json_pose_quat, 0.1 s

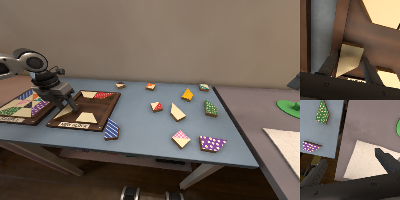R 390 -380 223, 0 0 -100, 44 -90 0, 110. L 392 401 32, 0 0 -100, 0 -100 0, 55. Base. Head 6 42. Camera 123 8 358, 73 7 -67, 10 -100 0
{"right": {"position": [0.390, -0.380, 0.223], "rotation": [0.000, -0.974, -0.225, 0.002], "gripper": 0.110}, "left": {"position": [0.392, 0.401, 0.032], "rotation": [0.002, -1.000, 0.001, 0.001], "gripper": 0.055}, "base": [0.000, 0.000, 0.000], "head": [0.099, 0.740]}

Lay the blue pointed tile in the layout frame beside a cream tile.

{"left": {"position": [0.391, 0.398, 0.048], "rotation": [0.002, -1.000, -0.001, 0.001], "gripper": 0.070}}
